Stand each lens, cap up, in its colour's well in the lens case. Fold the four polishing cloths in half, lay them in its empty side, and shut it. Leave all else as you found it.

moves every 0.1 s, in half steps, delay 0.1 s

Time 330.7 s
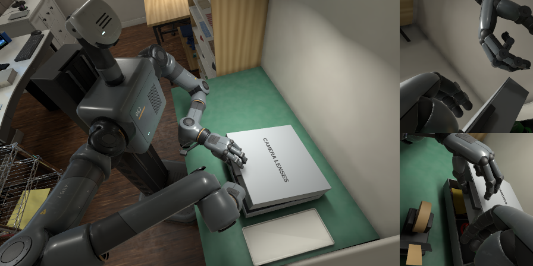C553 R499661295492598485546517587044t517517624i526577625m506577625r487540567e411592255 L509666333560573466442569543048t517487624i526422625m506422625r487460567e475673447

L495532499499502498500t499498499i500499500m500499500
L495528499i500499500
L497526499t499498499i500499500m500499500
L497524499500502500500i500499500
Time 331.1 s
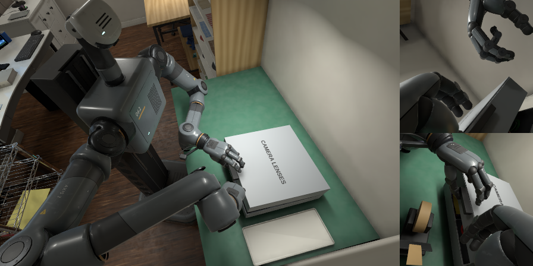C553 R499661295492598485546517587044t517517624i526577625m506577625r487540567e411593255 L507673333560572465442569543049t517486624i526421625m506421625r487460567e473674448

L497522499i500499500
L500520500
L500518500
L500516500502502499500
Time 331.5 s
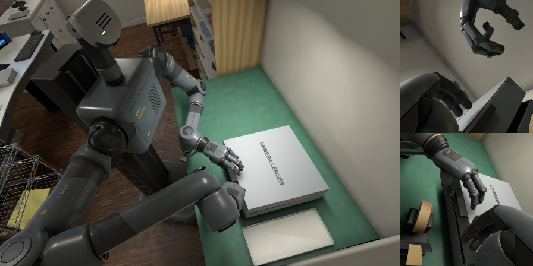C553 R499661295492598485546517587044t517517624i526577625m506577625r487540567e411593255 L507677332560572464443569544050t517487623i527421625m506421625r487460567e472675449

L501514502
L501510502
L503508501
L503504501500500500500
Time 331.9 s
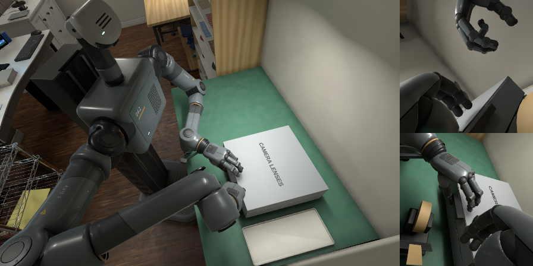C553 R499661295492598485546517587044t517517624i526577625m506577625r487540567e411593255 L506680332560572464443569545050t518487623i527420625m506421625r487460567e471675450

Lt498497500
hold
hold
L492500510t498499500i500498500m500497499e502496511
L481500519t498500500i500497500e497496518
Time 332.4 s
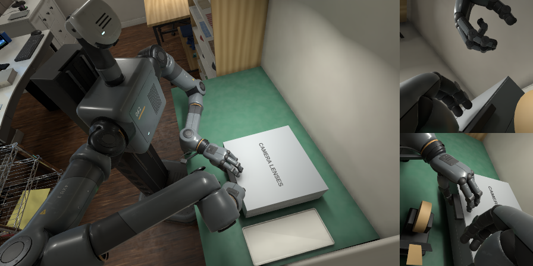C553 R499661295492598485546517587044t517517624i526577625m506577625r487540567e411593255 L506681332560572464443569544050t517487623i527420625m506421625r487460567e471675450

L478496525t498504500i500495500m500495500
L476488526t500503500i500498500m500498500
L483470522499500503500t501507500i501494500m500494500
L490450515500498504500t501503500i500499500m500498500
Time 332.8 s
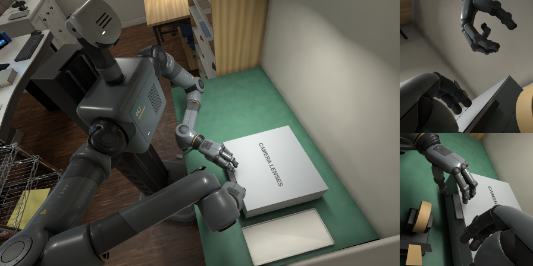C553 R499661295492598485546517587044t517517624i526577625m506577625r487540567e411592255 L501679338560572464443569544056t515489623i527416625m506416624r487460567e469675454

L504440507501498506500t501507500i501494500m500493500e512498488
L514432501501496506500t501502500i500499500m500499500e521498476
L517428497499496505500t500507500i501493500m500494500e523498468
L517430497499496505500t500502500i500498500m500498500e522496463
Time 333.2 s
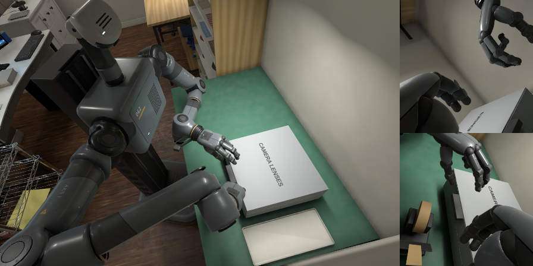C553 R499661295492598485546517587044t517517624i526577625m506577625r487540567e411593255 L502667339558574466440567544067t517495624i527412625m506411624r487460567e471674452

L520438498500496504500t500507500i501493500m500493500
L521446499t500502500i500498500m500498500
L521450499499498503500t500507500i501493500m500493500
L522452498499496503500t500503500i500498500m500498500
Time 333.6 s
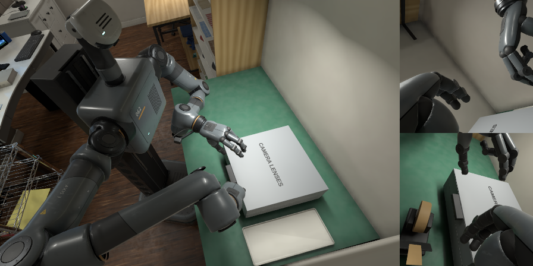C553 R499661295492598485546517587044t517517624i526577625m506577625r487540567e411593255 L507652339555576467436565542078t517500624i528406625m506406625r487460567e475673445

L522452498500496504500t500507500i501493500m500493500
L520454498t500506500i501495500m500494500e524486474
L512472500i500495500m500494500e518488487
hold
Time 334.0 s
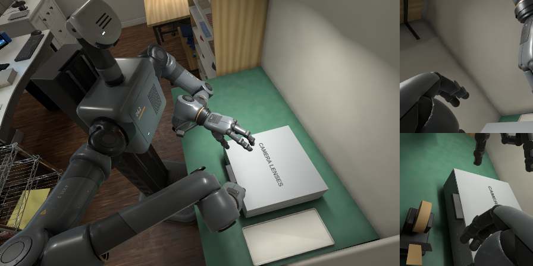C553 R499661295492598485546517587044t517517624i526577625m506577625r487540567e411593255 L511642338554578468434563541093t516508623i529398625m506399625r487460567e480671439

L500498500498500501500
hold
hold
hold
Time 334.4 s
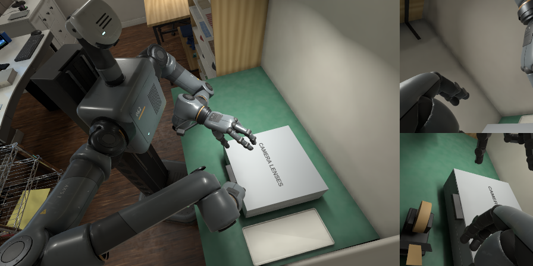C553 R499661295492598485546517587044t517517624i526577625m506577625r487540567e411593255 L512642338554578467433563540094t516509623i529399625m506397625r487460567e481671438

hold
hold
hold
hold
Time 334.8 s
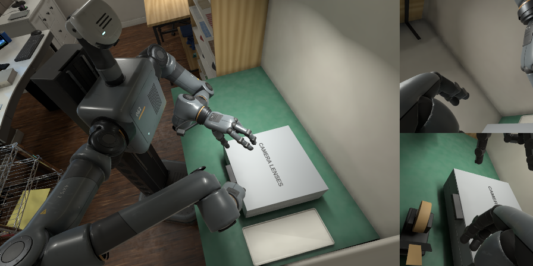C553 R499661295492598485546517587044t517517624i526577625m506577625r487540567e411593255 L512642338554578467433563540094t516509623i529399625m506397625r487460567e480671438

hold
hold
hold
hold
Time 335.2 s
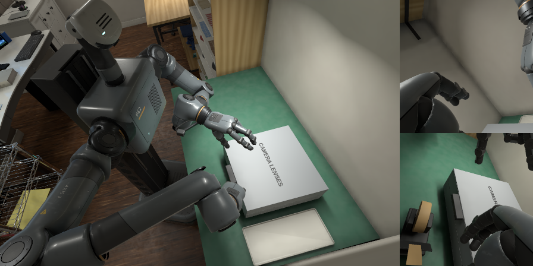C553 R499661295492598485546517587044t517517624i526577625m506577625r487540567e411593255 L512642338554578467433563540094t516509623i529399625m506397625r487460567e480671438

done
